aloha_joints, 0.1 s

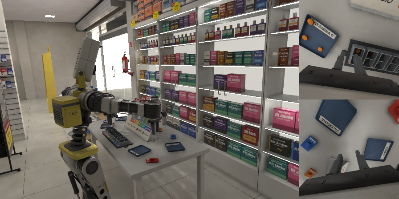R joints 78 70 -84 117 -95 87 -58, 379 -301 101, 0 0 -100, -97 -25 0, 40. L joints 97 54 -114 125 -98 72 -124, 349 202 64, 0 0 -100, -26 -97 0, 28. Torso joints 474. Base. Camera -534 -1210 589, 68 71 -20, 71 -70 -5
[1.689, 0.949, -1.990, 2.174, -1.703, 1.264, -2.171, 0.25, 1.367, 1.228, -1.468, 2.037, -1.667, 1.523, -1.021, 0.36, 0.474, 0.000, 0.000, 0.000]

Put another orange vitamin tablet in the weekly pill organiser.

[1.706, 1.118, -2.005, 2.160, -1.701, 1.277, -2.354, 0.25, 1.367, 1.228, -1.468, 2.037, -1.667, 1.523, -1.021, 0.36, 0.474, 0.000, 0.000, 0.000]
